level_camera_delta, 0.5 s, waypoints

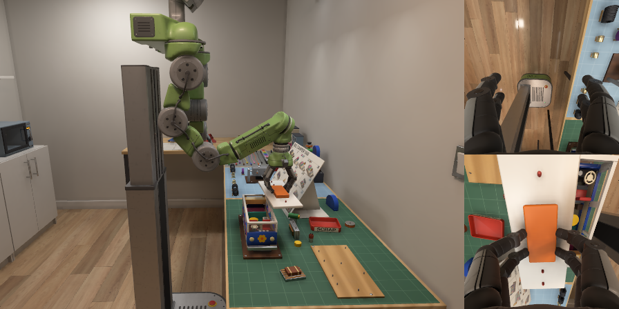R 183 414 1139, -1 100 0, -99 -1 -11, 43, tips 19 -29 146, 18 30 146, -18 30 146, -18 -29 146. L -193 402 1815, 0 100 -1, 100 0 5, 126, tips 18 74 147, 18 -74 147, -18 -74 147, -18 74 147. Base. Camera 1407, 0 24 97, 100 0 0

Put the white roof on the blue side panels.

R505519483499509499485t500529489i500457480m500458481r500541481 L500500500501501500500 B500500500
